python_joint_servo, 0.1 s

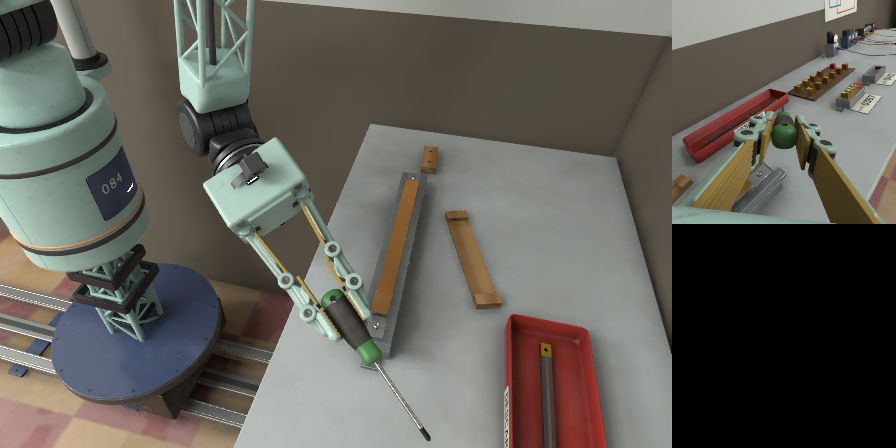R joints 14 50 143 -156 82 27, 729 -309 129, 73 -59 -34, -68 -65 -34, 32. Torso joints 147. Camera 815 -641 600, -20 70 -68, 96 27 -1
arm.servo_j([0.238, 0.865, 2.497, -2.724, 1.426, 0.465])
arm.gripper.move(0.032)
torso.move(0.147)

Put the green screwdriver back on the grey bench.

arm.servo_j([0.250, 0.996, 2.489, -2.689, 1.650, 0.362])
arm.gripper.move(0.000)
